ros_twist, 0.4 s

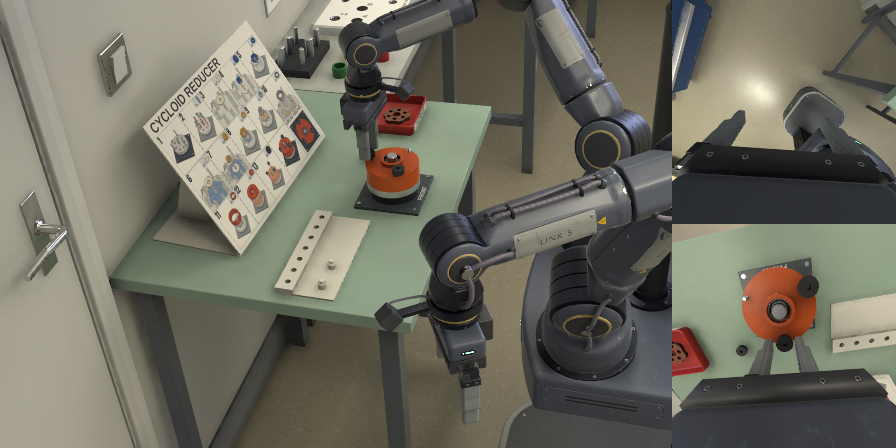R 518 -193 101, 0 0 -100, 9 100 0, 31. L 203 461 200, 0 0 -100, 47 -88 0, 110. Base. Camera -10 1367 1186, 29 -74 -61, -95 -30 -9

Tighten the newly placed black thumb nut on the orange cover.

right_twist: {linear: {x: 0.000, y: 0.000, z: 0.000}, angular: {x: 0.00, y: 0.01, z: 0.00}}
right_gripper: {position: 0.012}
left_twist: {linear: {x: 0.000, y: 0.000, z: 0.000}, angular: {x: 0.00, y: 0.00, z: 0.00}}
left_gripper: {position: 0.110}
cmd_vel: {linear: {x: 0.000, y: 0.000}, angular: {z: 0.000}}
